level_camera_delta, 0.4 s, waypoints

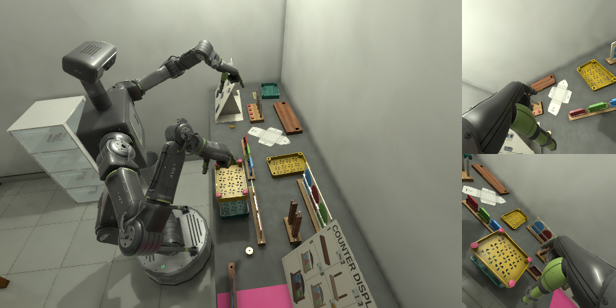R -89 603 564, 0 100 0, 95 0 31, 72, tips 15 -12 123, 16 105 124, 6 43 74, -10 40 66, -21 38 61. L -42 549 1033, 0 100 0, -95 0 -31, 72, tips 15 12 123, 16 -105 124, 6 -44 74, -10 -41 66, -21 -39 60. Base. Camera 925, -6 69 72, 100 8 0

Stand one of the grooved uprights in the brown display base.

R506503497500500501501t500500500i501500500m500500500r500500500l500501499 L506502496500500501499t500500500i500500500m500500501r500500500l501500501 B564425449
